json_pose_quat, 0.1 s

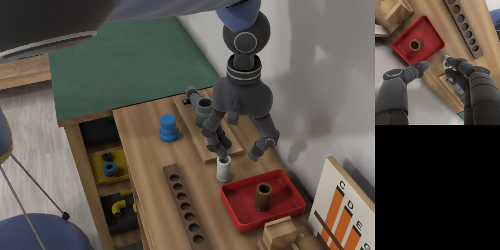R 544 -519 896, 0 -1 -100, -57 82 -1, 38, tips 0 -31 176, 15 29 178, -15 29 178. Camera 152 -950 1466, 40 64 -66, 83 -56 -3
{"arm": {"position": [0.544, -0.519, 0.896], "rotation": [0.002, 0.300, -0.954, 0.005], "gripper": 0.038, "thumb": [0.000, -0.031, 0.176], "index": [0.015, 0.029, 0.178], "middle": [-0.015, 0.029, 0.178]}}

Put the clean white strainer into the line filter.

{"arm": {"position": [0.542, -0.494, 0.885], "rotation": [-0.001, 0.422, -0.907, 0.001], "index": [0.015, 0.030, 0.178]}}
